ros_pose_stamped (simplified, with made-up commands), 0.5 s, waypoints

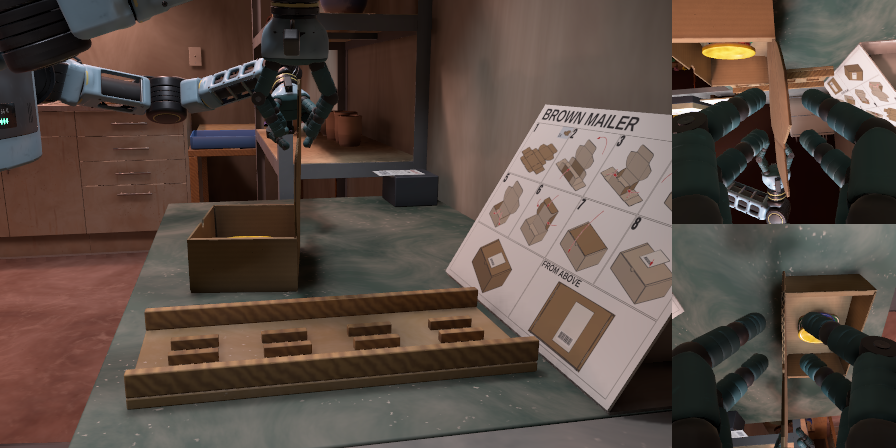R 599 -247 247, -1 17 -98, -100 2 1, 26, tips 19 -21 131, 19 21 131, -19 21 131, -19 -21 131. L 593 111 198, 14 -81 -57, 99 11 8, 25, tips 18 20 131, 19 -21 131, -19 -21 131, -19 21 131. Base. Camera 614 -1045 306, 5 97 -24, 100 -5 0
right_pose: {position: {x: 0.5995, y: -0.2469, z: 0.2468}, orientation: {x: -0.695, y: 0.713, z: 0.066, w: 0.057}}
right_gripper: {position: 0.0255}
right_thumb: {thumb_x: 0.0185, thumb_y: -0.0208, thumb_z: 0.1309}
right_index: {index_x: 0.0186, index_y: 0.0209, index_z: 0.1311}
right_middle: {middle_x: -0.0186, middle_y: 0.0208, middle_z: 0.1306}
right_ring: {ring_x: -0.0186, ring_y: -0.0210, ring_z: 0.1310}
left_pose: {position: {x: 0.5927, y: 0.1113, z: 0.1978}, orientation: {x: 0.605, y: 0.646, z: -0.283, w: 0.370}}
left_gripper: {position: 0.0252}
left_thumb: {thumb_x: 0.0182, thumb_y: 0.0205, thumb_z: 0.1313}
left_index: {index_x: 0.0186, index_y: -0.0210, index_z: 0.1310}
left_middle: {middle_x: -0.0186, middle_y: -0.0210, middle_z: 0.1310}
left_ring: {ring_x: -0.0186, ring_y: 0.0212, ring_z: 0.1310}
base: {forward: 0.0000, left: 0.0000, turn_left: 0.000}

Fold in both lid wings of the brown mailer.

right_pose: {position: {x: 0.5986, y: -0.2399, z: 0.2039}, orientation: {x: -0.695, y: 0.713, z: 0.066, w: 0.057}}
right_gripper: {position: 0.0216}
right_thumb: {thumb_x: 0.0185, thumb_y: -0.0187, thumb_z: 0.1317}
right_index: {index_x: 0.0186, index_y: 0.0193, index_z: 0.1317}
right_middle: {middle_x: -0.0186, middle_y: 0.0191, middle_z: 0.1313}
right_ring: {ring_x: -0.0186, ring_y: -0.0186, ring_z: 0.1315}
left_pose: {position: {x: 0.6004, y: 0.0655, z: 0.1662}, orientation: {x: 0.612, y: 0.639, z: -0.288, w: 0.366}}
left_gripper: {position: 0.0219}
left_thumb: {thumb_x: 0.0182, thumb_y: 0.0186, thumb_z: 0.1311}
left_index: {index_x: 0.0186, index_y: -0.0189, index_z: 0.1308}
left_middle: {middle_x: -0.0186, middle_y: -0.0190, middle_z: 0.1308}
left_ring: {ring_x: -0.0186, ring_y: 0.0192, ring_z: 0.1308}
base: {forward: 0.0001, left: 0.0001, turn_left: 0.000}
